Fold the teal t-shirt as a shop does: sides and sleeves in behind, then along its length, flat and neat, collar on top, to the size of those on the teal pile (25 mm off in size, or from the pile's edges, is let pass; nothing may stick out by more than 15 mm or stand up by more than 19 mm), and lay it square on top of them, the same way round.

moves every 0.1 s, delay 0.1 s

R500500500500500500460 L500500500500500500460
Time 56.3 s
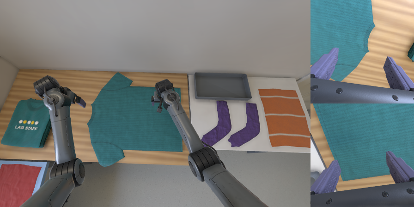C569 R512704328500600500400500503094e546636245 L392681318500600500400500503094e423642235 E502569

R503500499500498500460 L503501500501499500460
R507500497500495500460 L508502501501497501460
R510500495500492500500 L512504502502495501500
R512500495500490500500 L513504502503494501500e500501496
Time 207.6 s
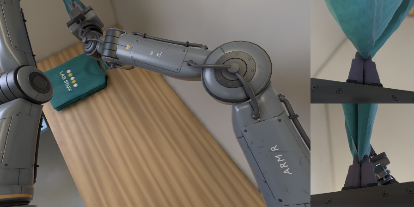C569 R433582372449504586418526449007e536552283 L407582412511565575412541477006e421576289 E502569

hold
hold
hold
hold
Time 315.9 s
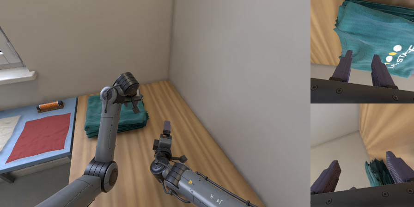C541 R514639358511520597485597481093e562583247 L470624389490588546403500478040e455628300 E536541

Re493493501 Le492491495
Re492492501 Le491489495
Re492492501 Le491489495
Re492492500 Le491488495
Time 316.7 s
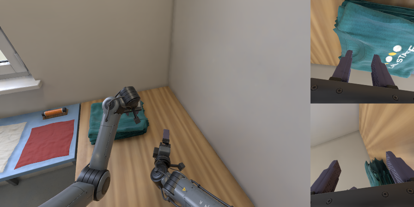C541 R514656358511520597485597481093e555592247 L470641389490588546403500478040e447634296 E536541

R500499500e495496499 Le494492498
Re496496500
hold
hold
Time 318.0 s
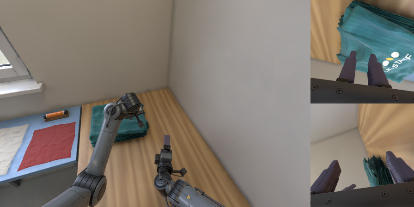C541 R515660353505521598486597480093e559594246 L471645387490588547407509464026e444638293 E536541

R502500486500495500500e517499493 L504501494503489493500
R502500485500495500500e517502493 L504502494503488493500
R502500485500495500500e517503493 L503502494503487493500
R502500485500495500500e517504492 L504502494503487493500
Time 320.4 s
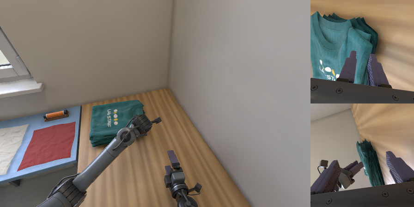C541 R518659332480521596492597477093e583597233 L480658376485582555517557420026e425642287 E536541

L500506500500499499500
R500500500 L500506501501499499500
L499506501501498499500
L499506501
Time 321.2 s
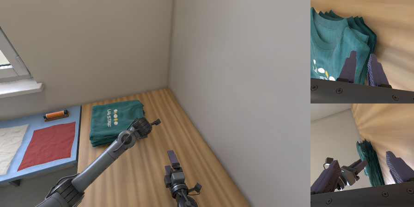C541 R518659332480521596492597477093e583597233 L479664376484582555522557421026e424642287 E536541

L500500500
hold
hold
L499500501501500500522
L499500502502500500500
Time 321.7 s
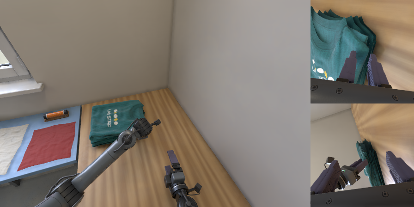C541 R518659332480521596492597477093e583597233 L479664376484582555522558421026e423642287 E536541

L499499503502500500500
L499498504502500501500
L500499504502500501500
L500501504502500500500
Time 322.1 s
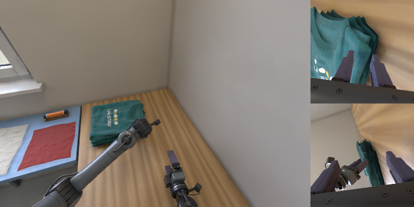C541 R518659332480521596492597477093e583597233 L479663378483580558522560423048e421640289 E536541

L500504503
L500507502
L500507503
L499505504
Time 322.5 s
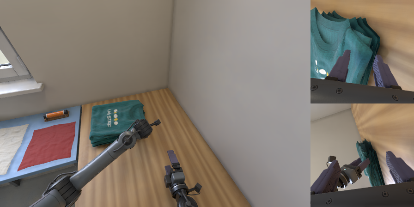C541 R518659332480521596492597477093e583597233 L479665379483579559522561424048e421640289 E536541

L498503505
L498501505
L499500505
L499498505
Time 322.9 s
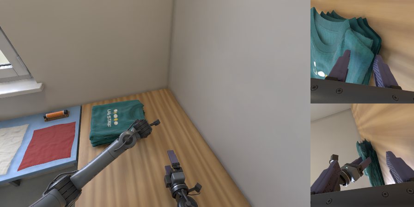C541 R518659332480521596492597477093e583597233 L478667381483579559522561424048e421640289 E536541

L499496504
L499494503
L499493503
L499493503
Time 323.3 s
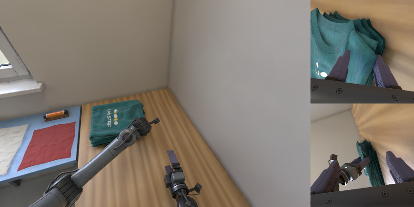C541 R518659332480521596492597477093e583597233 L478665383483579559522561424048e422639290 E536541

L498493504
L498493505
L498495505
L499497505
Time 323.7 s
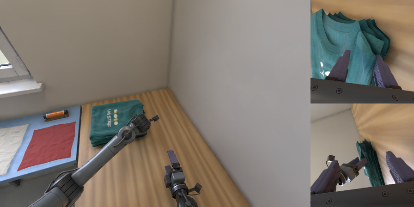C541 R518659332480521596492597477093e583597233 L477662385483579559522561424048e423639291 E536541

L499499504
L499500503
hold
hold
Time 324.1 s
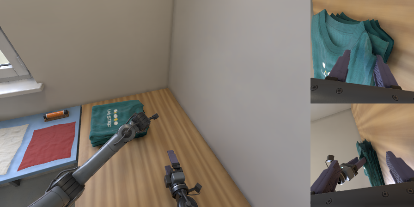C541 R518659332480521596492597477093e583597233 L477661386483579559522561424048e424639291 E536541

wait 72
L500499501500500500522
L500498502
L499498503
L499498504498500500500
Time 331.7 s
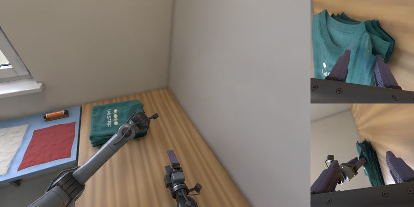C541 R518659332480521596492597477093e583597233 L477661387483579559522561424048e424638292 E536541

L499499504497500499500
L499500504496500499500
L498501504495500499500
L499503503494500498500
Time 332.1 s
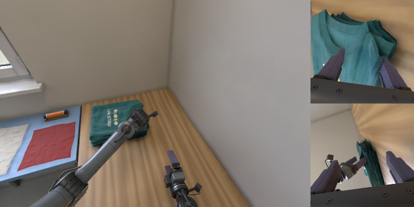C541 R518659332480521596492597477093e583597233 L476661389484582555522557421070e429639292 E536541

L499504502494500498500
L500504501495500499500
L500504501496500499500
L500504501496500499500
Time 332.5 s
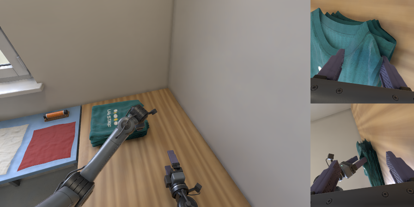C541 R518659332480521596492597477093e583597233 L476662389486586548524550417070e433639292 E536541

hold
hold
hold
hold
hold
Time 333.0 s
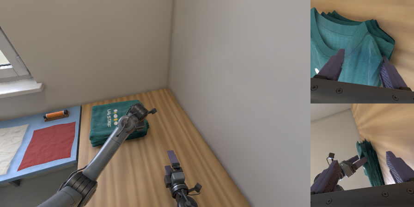C541 R518659332480521596492597477093e583597233 L476663390487588545524547415070e435639292 E536541

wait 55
L500500499500500500468
L500500498
L501502496
L502503495
L502503494
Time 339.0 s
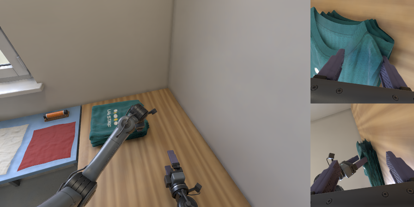C541 R518659332480521596492597477093e583597233 L476664388487588545524547415064e434640291 E536541

L501503494
L501503496
L501501498
hold
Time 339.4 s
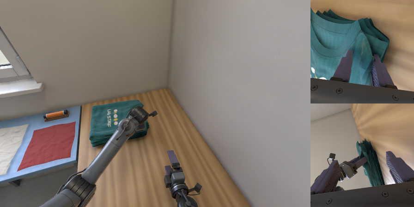C541 R518659332480521596492597477093e583597233 L477665386487588545524547415038e434641290 E536541

L500500500
hold
hold
L500500499498500499462
L500501498496500499500
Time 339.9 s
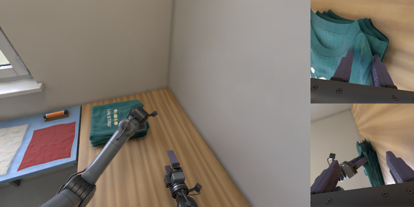C541 R518659332480521596492597477093e583597233 L477665386488589544524546415038e435641290 E536541

L501501497
L502502496
L502503494
L501503494
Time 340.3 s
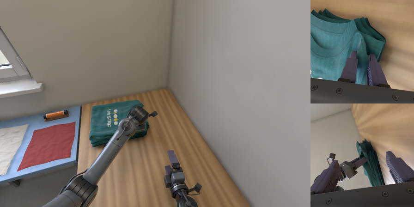C541 R518659332480521596492597477093e583597233 L477666384488590542524544414009e436641289 E536541

L501502496
L501502497
L501502498
hold
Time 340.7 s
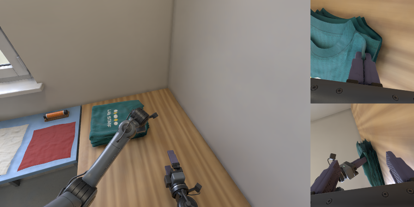C541 R518659332480521596492597477093e583597233 L478666383488590542524544414006e435642288 E536541

hold
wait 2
L500500501498500499500
L500499502497500499500
L499498504496500499500
